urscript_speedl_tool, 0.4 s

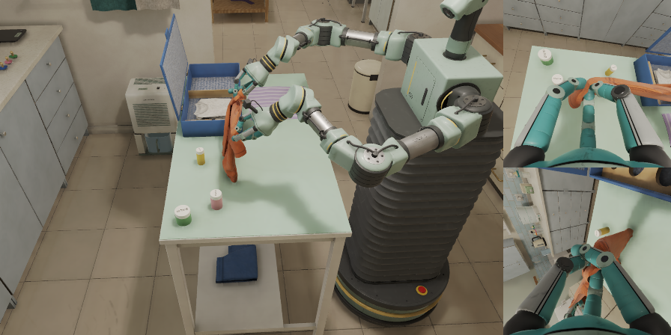R -68 772 1278, -74 63 -24, 67 67 -32, 20, tips 0 10 140, 1 -19 140, 24 7 134. L -49 772 1027, -77 62 11, -34 -55 76, 0, tips 0 9 147, 8 -4 148, -6 0 148. Base. Camera 1855, 0 66 75, 100 1 0

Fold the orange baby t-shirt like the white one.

speedl(in_tool([0.035, 0.107, -0.025, -0.10, 0.06, 0.00]), a=5) # right
rq_move(216) # right
set_thumb([0.000, 0.000, 0.000]) # right
set_index([0.000, 0.000, 0.000]) # right
set_middle([0.000, 0.000, 0.000]) # right
speedl(in_tool([-0.090, -0.067, -0.027, 0.09, -0.10, -0.01]), a=5) # left
rq_move(224) # left
set_thumb([0.000, 0.000, 0.000]) # left
set_index([0.000, 0.000, 0.000]) # left
set_middle([0.000, 0.000, 0.000]) # left
set_base([0.000, 0.000, 0.000])
